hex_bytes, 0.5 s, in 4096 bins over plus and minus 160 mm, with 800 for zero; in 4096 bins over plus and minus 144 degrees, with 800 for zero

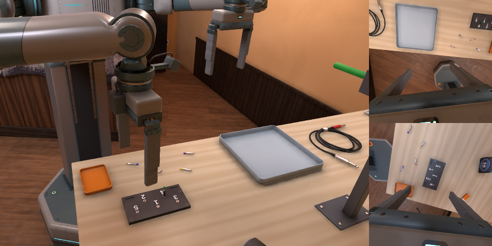R -78 353 459, 0 100 0, 53 1 -85, 128. L 146 253 819, 0 100 0, -80 0 -60, 128. Camera 499, 3 49 87, 100 -7 0

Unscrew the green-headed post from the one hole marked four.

A2F8059CD7FC7FF7F973A800800800800800800000
